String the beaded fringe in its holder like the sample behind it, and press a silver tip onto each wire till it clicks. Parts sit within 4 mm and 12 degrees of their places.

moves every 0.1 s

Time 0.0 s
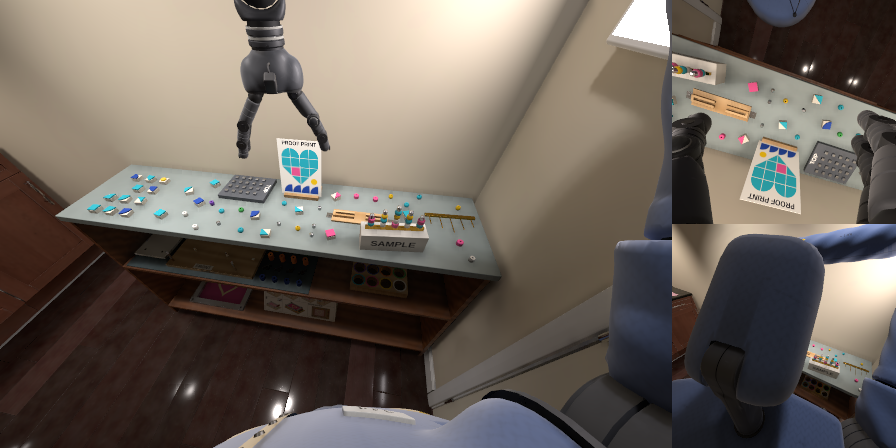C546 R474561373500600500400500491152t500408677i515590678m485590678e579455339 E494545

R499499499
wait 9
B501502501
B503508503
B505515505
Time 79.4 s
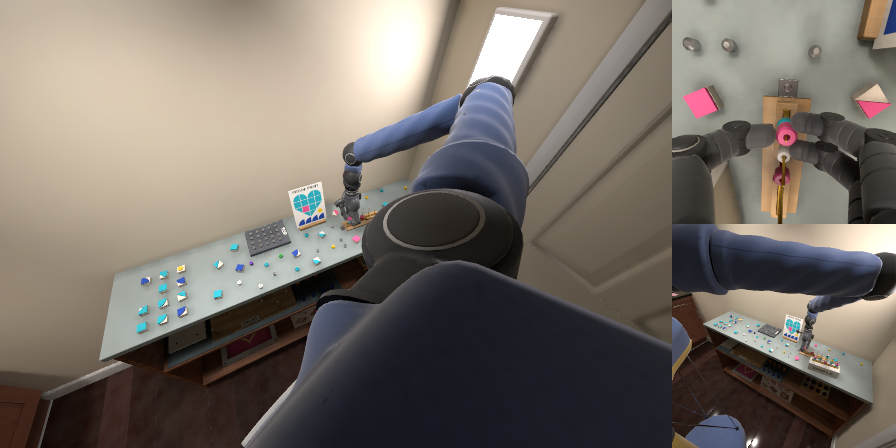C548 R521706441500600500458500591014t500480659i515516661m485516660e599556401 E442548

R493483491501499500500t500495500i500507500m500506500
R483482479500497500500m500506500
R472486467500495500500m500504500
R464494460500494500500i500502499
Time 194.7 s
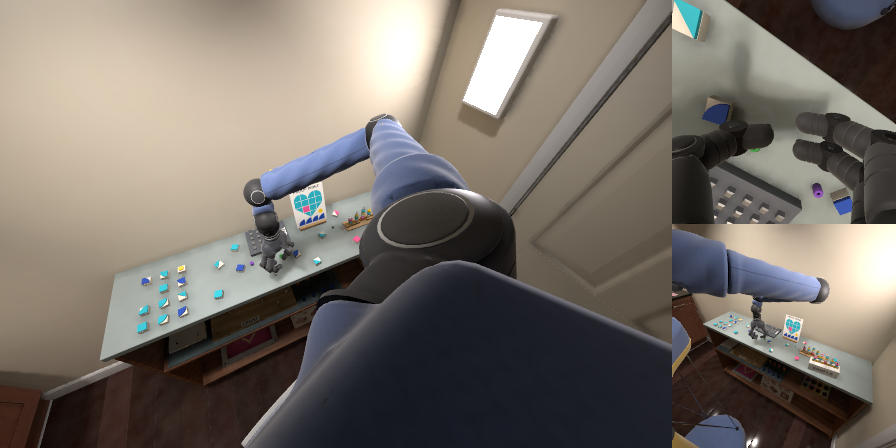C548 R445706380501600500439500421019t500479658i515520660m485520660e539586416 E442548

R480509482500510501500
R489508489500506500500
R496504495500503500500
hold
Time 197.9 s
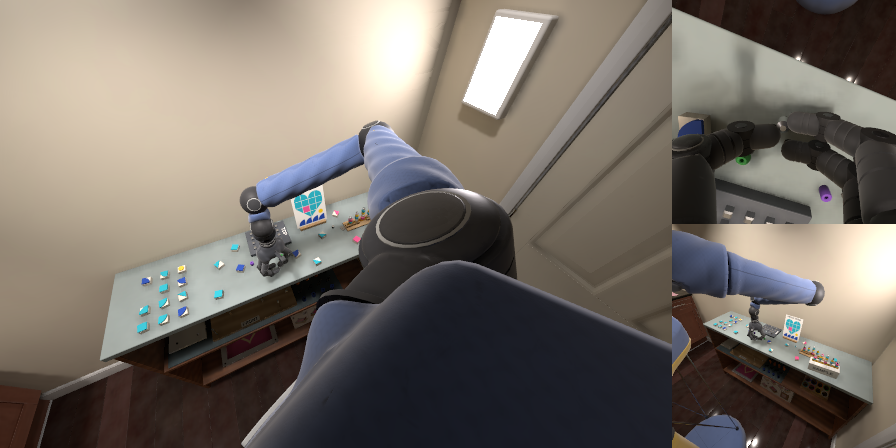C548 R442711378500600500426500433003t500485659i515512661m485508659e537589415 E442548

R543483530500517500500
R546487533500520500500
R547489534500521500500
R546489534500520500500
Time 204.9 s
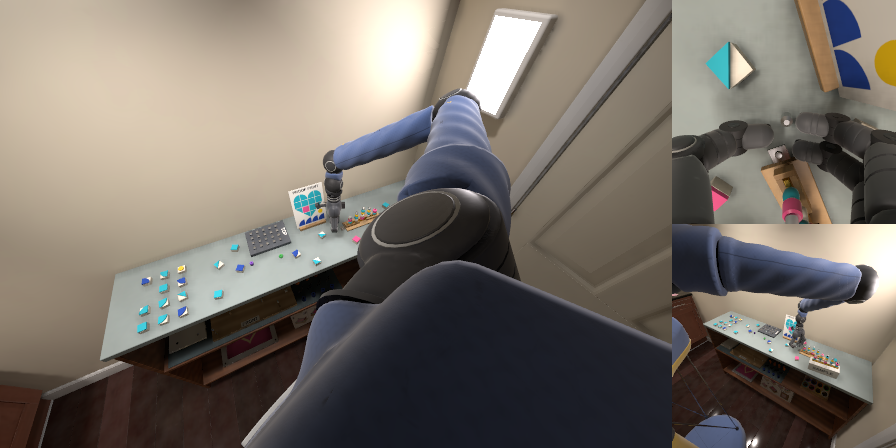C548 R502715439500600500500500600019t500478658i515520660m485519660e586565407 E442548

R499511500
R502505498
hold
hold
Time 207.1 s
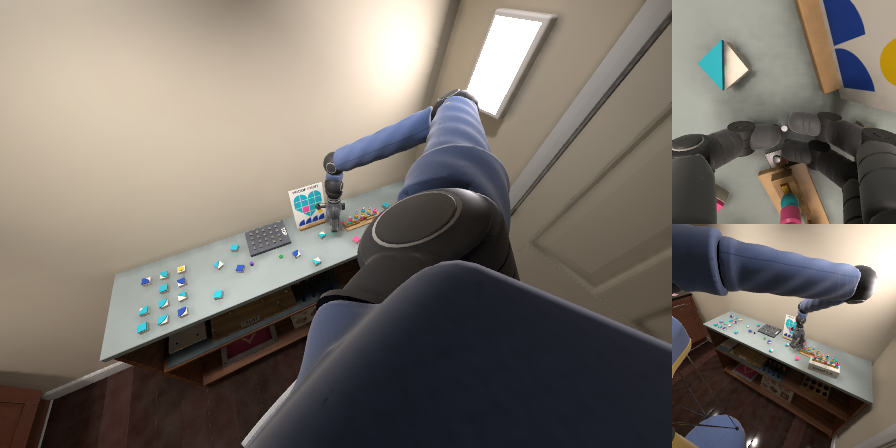C549 R503715439500600500500500600003t500485658i515513660m485508659e586566407 E442548

R513467503500499500500
R524461506500498500500
R536462511500497500500
R544468514499496500500
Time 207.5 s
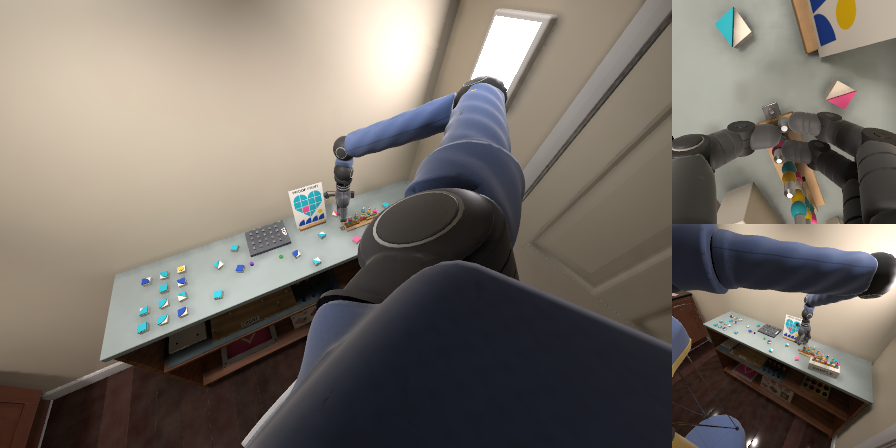C548 R515700444500600501496499600003t500485658i515513660m485508659e596557403 E442548

R549472516499496500500
R550475517500496500500
R552481517500495499500
R553488517500495499500e521489486
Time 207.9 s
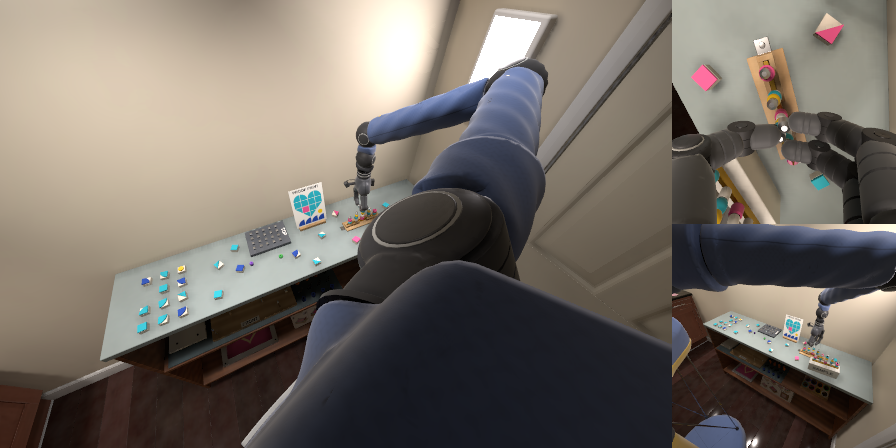C548 R537691451500600500489500599003t500485658i515513660m485508659e608546395 E442548

R552494517500495500500e516491488
R550499517500496500500e513491490
R539510511500497500500
R525517507500498500500
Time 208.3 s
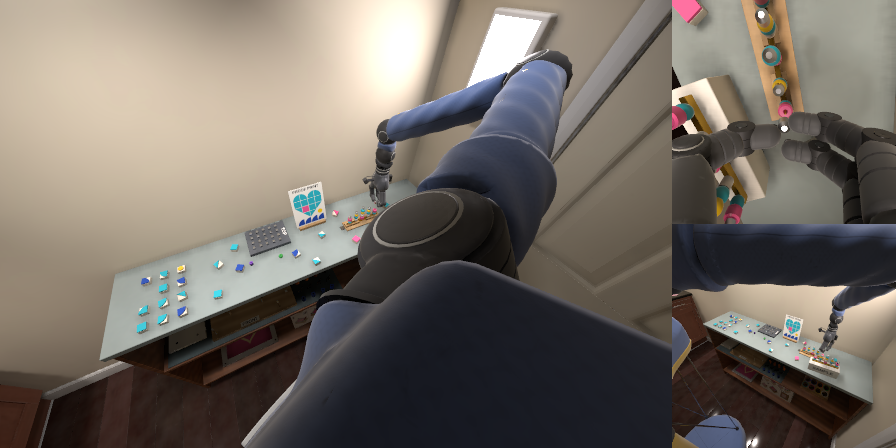C548 R555692457500600500484500599003t500485658i515513660m485508659e615542390 E442548

R512518503t500503499i500495498
R504514500
R501507499
hold
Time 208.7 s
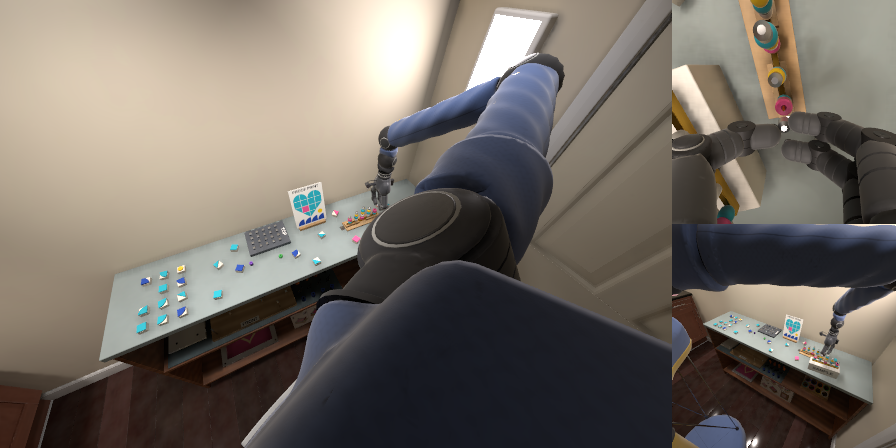C549 R558699458500600499483501599003t500485659i515513661m485508659e613543391 E442548

R501498498501500500500
hold
hold
R497500498
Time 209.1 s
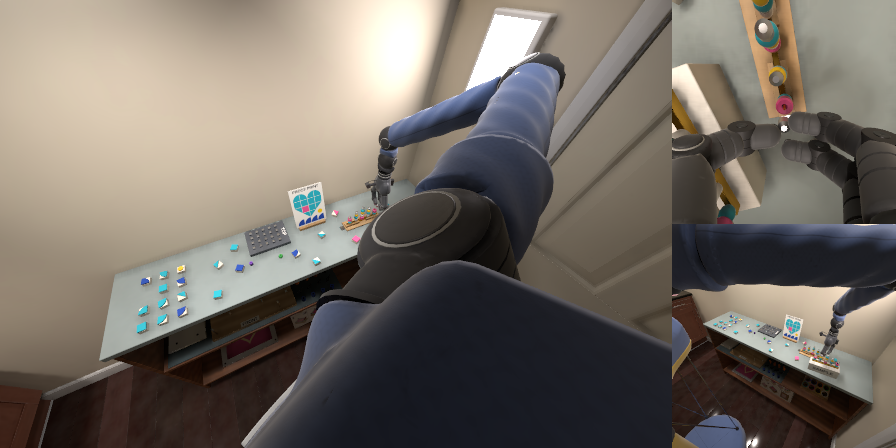C548 R558699458500600500483500599003t500485659i515513661m485508659e613543391 E442548

R494501497
R493502497
R494502497
R497503498
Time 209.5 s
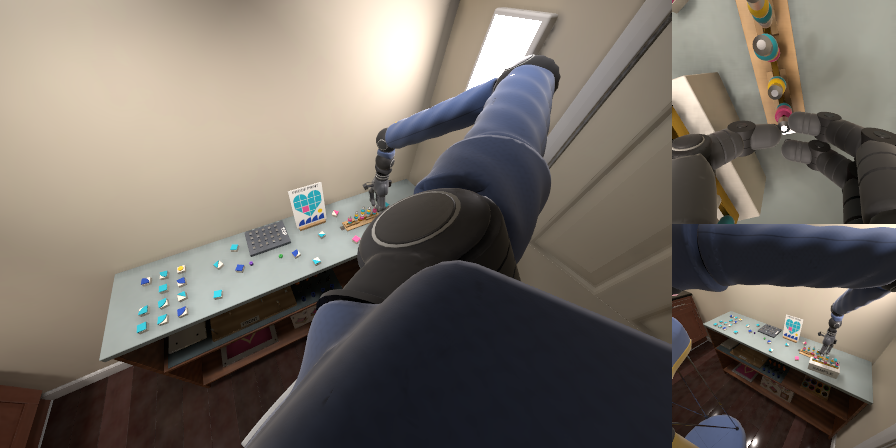C548 R556700458500600500483500599003t500485659i515513661m485508659e612544392 E442548

R500503498
hold
hold
R500499499i500496498
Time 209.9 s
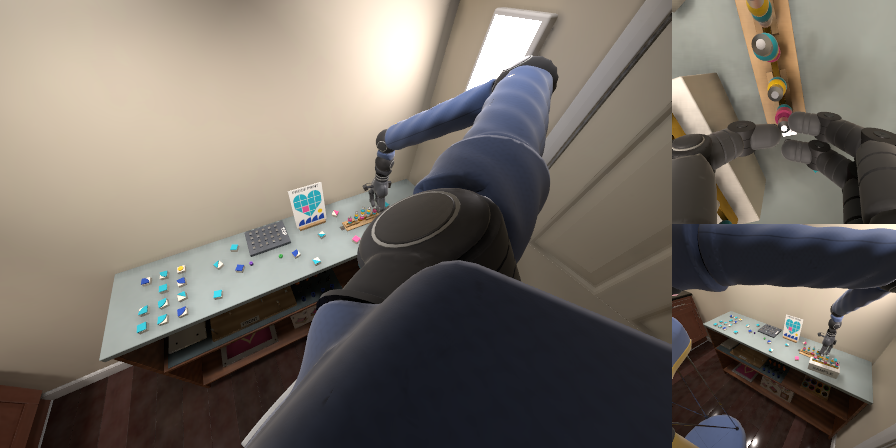C548 R556701458500600500483500599003t500485659i515513661m485508659e611545393 E442548

Rt500502499
hold
hold
R500500498t500504498i500495498m500499500
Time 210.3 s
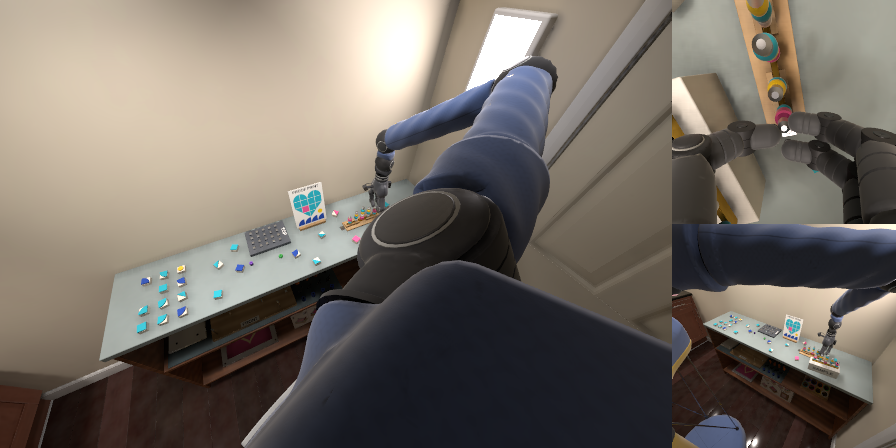C548 R556701458500600500483500599003t500485659i515513661m485508659e611545393 E442548

R500503498t500506497i500494497m500498499
R500505499m500497499
R501505499t500506496i500492496
Rt500507496i500491496m500497498
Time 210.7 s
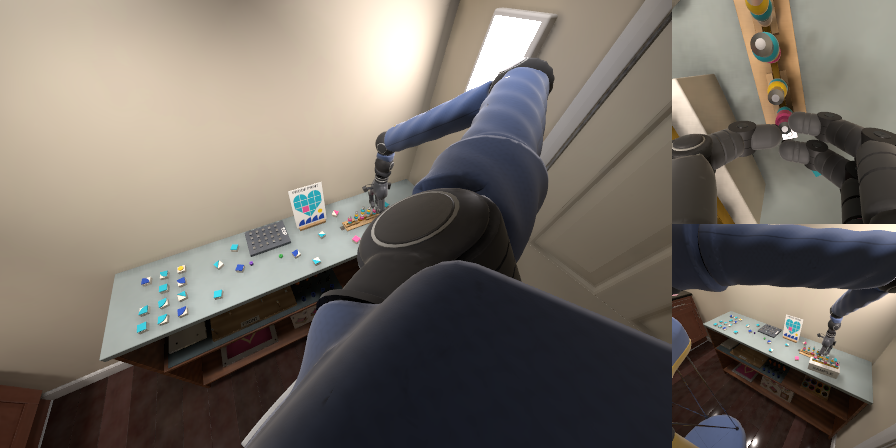C548 R556703458500600500483500599001t500486658i515513660m485506658e611546394 E442548

Rt500508495i500490495m500497498
Rt500509495i500489495m500497498
Rt500510494i500488494m500497498
Rt500508495i500490495m500498499
Rt500503498i500497498m500501500
R501499500t500499500i500501500m500503501
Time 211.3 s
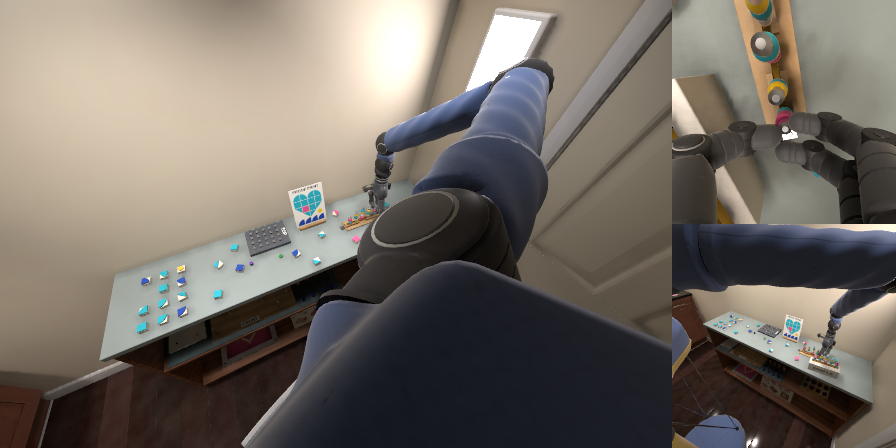C548 R556704458500600500483500599000t500486658i515514660m485502656e610546394 E442548

R501498500t500497500i500502500m500504501
Rt500496500i500504500m500505501
R500497499t500495500i500505500m500505500
R500495498t500491501i500508500m500514502
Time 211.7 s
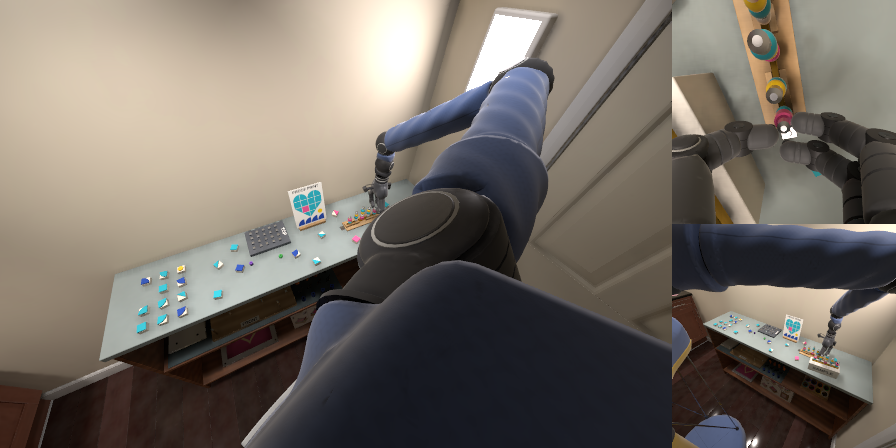C548 R556703458500600500483500599008t500482658i515517660m485508657e610546393 E442548

R500490498t500494501i500506500m500514503
R500483497
R500470495t500499500i500501500
R499460493m500503501
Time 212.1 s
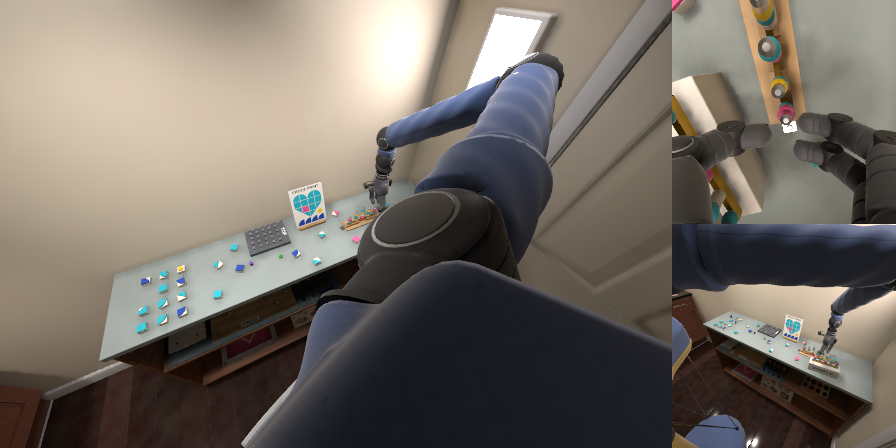C549 R556696457500600500483500599023t500476659i515523660m485521659e614542391 E442548

R499454489
R499455486e515489487
R499461487e512492489
R499468490e507494493
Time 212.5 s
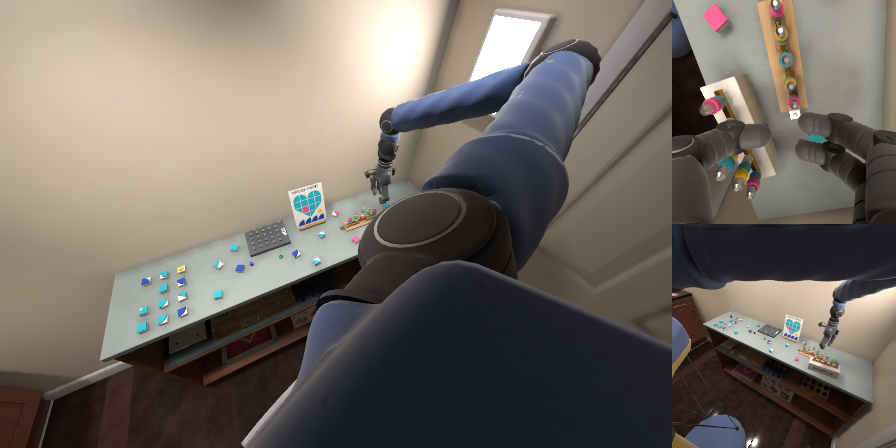C548 R555678453500600501483499599024t500476659i515523660m485522660e621536384 E442548

R500478492e504498496
R500485495
R499493496
hold
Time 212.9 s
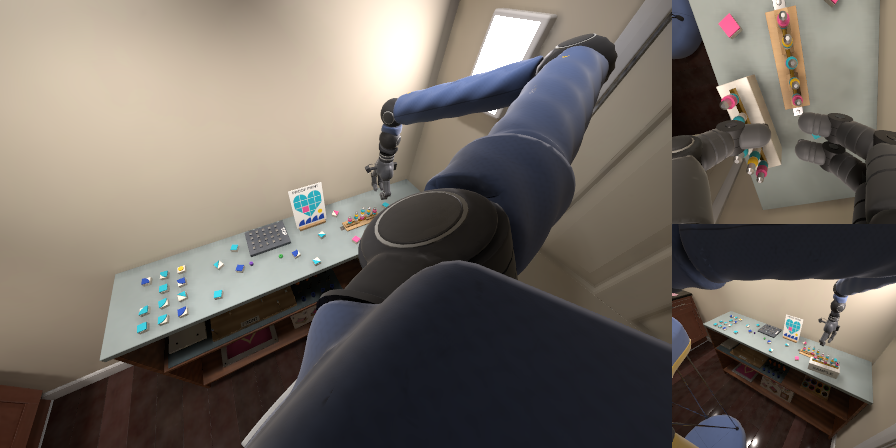C548 R555671451500600500483500599024t500476659i515523660m485522660e623534382 E442548

R500498498
hold
Rt500496500i500504500m500504500
R501493498t500488501i500512500m500512500
R500488499t500485507i500520513m500520513
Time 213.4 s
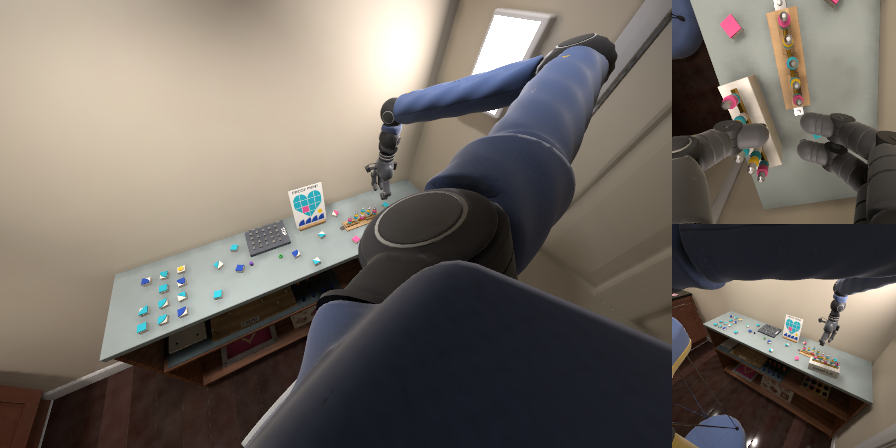C548 R555670450500600500483500599033t500471659i515527660m485527660e624534381 E442548

R500487499t500478517i500523517m500523517
R500489498i500516514m500516514
R500492498t500490509i500508506m500508506
hold
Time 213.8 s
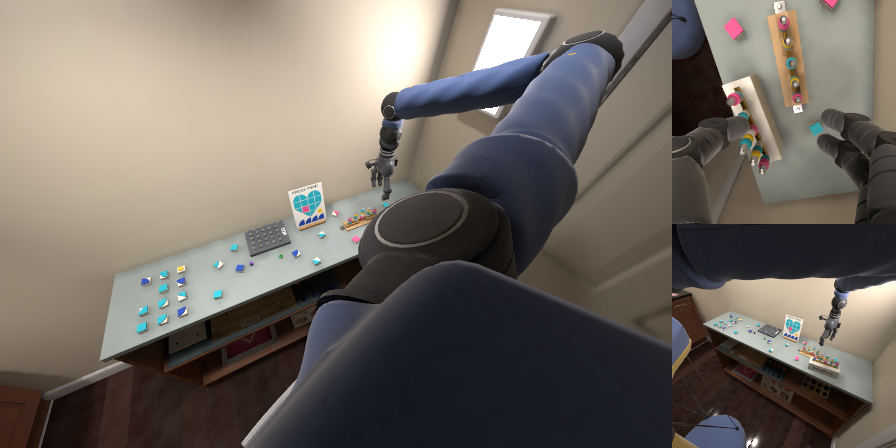C548 R555666451500600500483500599078t500450676i515550677m485550677e625533380 E442548

hold
Rt500499499
Rt500499500
hold
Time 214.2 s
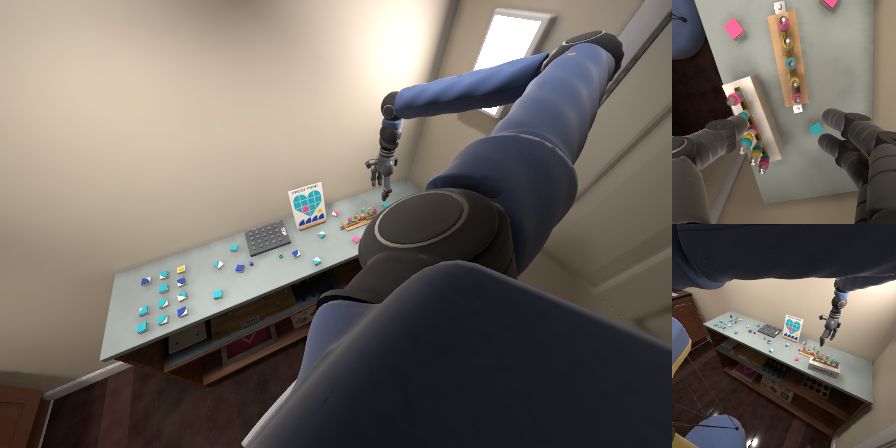C548 R555666451500600500483500599080t500449676i515551678m485551678e624533380 E442548

hold
hold
hold
hold
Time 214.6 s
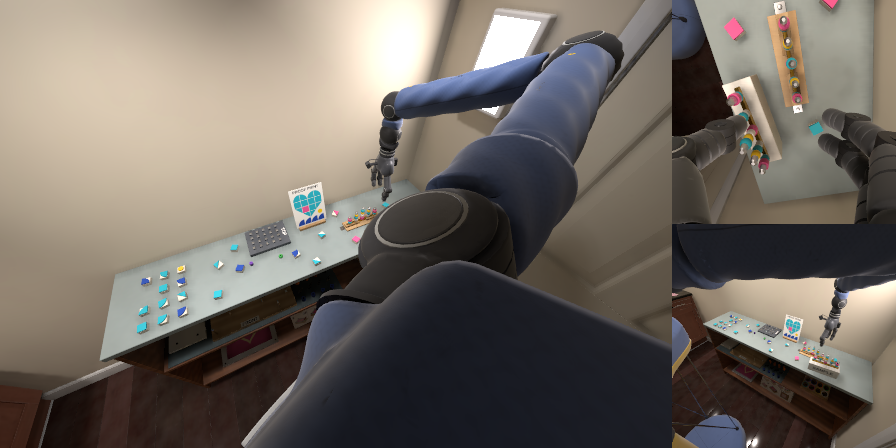C548 R555666451500600500483500599080t500448676i515551678m485551678e624533380 E442548

hold
hold
hold
hold
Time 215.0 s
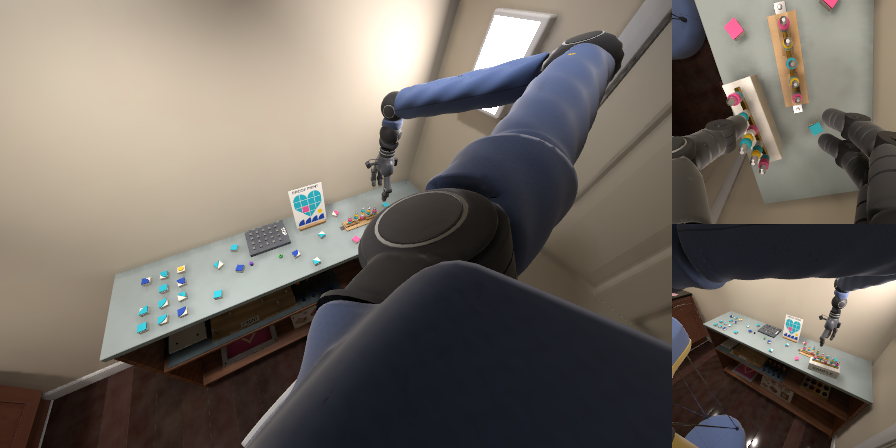C548 R555666451500600500483500599080t500448676i515551678m485551678e624533380 E442548

done
